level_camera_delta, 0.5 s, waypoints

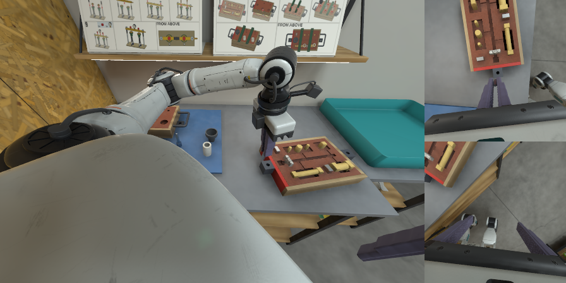R 303 300 -22, 0 100 0, 61 0 -79, 128. L 177 350 303, 19 98 4, 17 0 -99, 11. Base. Head 52 46. Camera 466, 0 71 70, 100 0 0

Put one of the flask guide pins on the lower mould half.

R500500500500500500500 L524521492500500499490 B500500500
